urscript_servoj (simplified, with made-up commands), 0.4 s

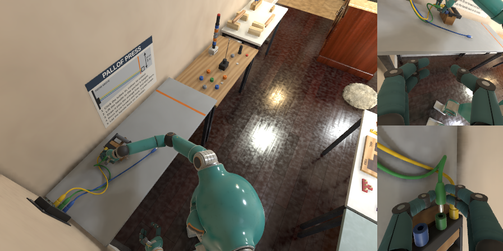R joints 31 59 -12 83 33 -62 56, 592 -552 80, 62 -31 -72, 51 -54 67, 14, tips 0 -15 144, 12 16 146, -12 16 146. L joints 31 20 -20 126 -118 79 -91, 375 -36 163, 18 -84 -52, -88 -37 30, 40, tips 0 29 145, 12 -28 146, -12 -28 146. Torso joints 479. Base. Camera 281 213 1405, -19 -55 -81, -96 26 4
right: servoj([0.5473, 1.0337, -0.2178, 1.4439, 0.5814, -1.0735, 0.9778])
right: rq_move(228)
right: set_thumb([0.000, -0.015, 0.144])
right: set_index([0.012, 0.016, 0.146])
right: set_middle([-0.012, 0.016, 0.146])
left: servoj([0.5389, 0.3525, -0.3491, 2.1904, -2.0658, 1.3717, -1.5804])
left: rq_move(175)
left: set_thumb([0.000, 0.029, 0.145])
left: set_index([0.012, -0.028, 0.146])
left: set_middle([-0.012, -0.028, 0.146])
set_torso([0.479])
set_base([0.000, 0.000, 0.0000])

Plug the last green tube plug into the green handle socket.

right: servoj([0.5135, 1.0521, -0.2003, 1.4627, 0.6010, -1.0595, 0.9668])
right: rq_move(255)
right: set_thumb([0.000, 0.014, 0.127])
right: set_index([0.012, -0.008, 0.134])
right: set_middle([-0.012, -0.009, 0.134])
left: set_thumb([0.000, 0.029, 0.146])
set_base([0.000, 0.000, 0.0004])
